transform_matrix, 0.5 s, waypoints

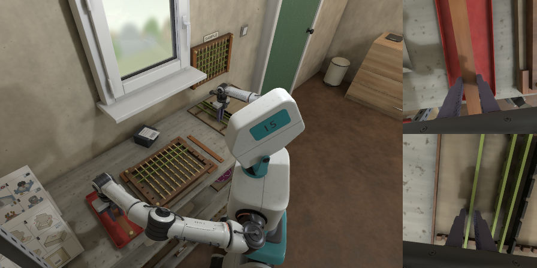R 327 -684 32, 0 0 -100, -50 -87 0, 18. L 620 208 111, 0 0 -100, -50 -87 0, 29. Base. Camera 136 623 1147, 17 -70 -69, -96 -26 2
right matrix: 0.868 -0.497 0.003 0.327 -0.497 -0.868 0.001 -0.684 0.002 -0.002 -1.000 0.032; gripper: 0.018
left matrix: 0.868 -0.497 0.002 0.620 -0.497 -0.868 0.004 0.208 0.000 -0.005 -1.000 0.111; gripper: 0.029
base: 0.000 0.000 0.000

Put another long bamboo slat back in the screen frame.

right matrix: 0.870 -0.493 0.005 0.327 -0.493 -0.870 0.001 -0.684 0.004 -0.003 -1.000 0.027; gripper: 0.000
left matrix: 0.868 -0.497 0.003 0.620 -0.497 -0.868 0.003 0.207 0.001 -0.004 -1.000 0.111; gripper: 0.000
